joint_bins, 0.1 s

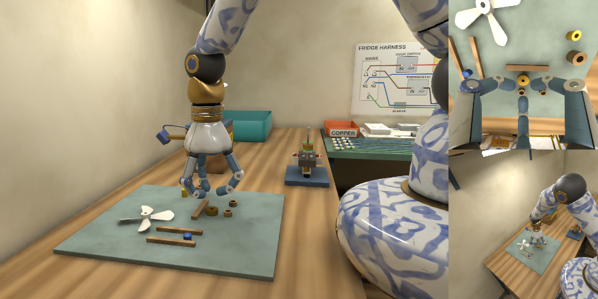R joints -19 32 -22 115 19 37 94, 474 8 50, 0 0 -100, -33 -95 0, 27, tips 0 -22 132, 19 10 133, -19 11 132. Torso joints 492. Base. Camera 211 558 290, 37 -90 -24, -92 -38 -1

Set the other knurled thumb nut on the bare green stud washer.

128 128 128 128 128 128 128 49 128 128 128 128 128 128 128 128 128 128 128 128 128
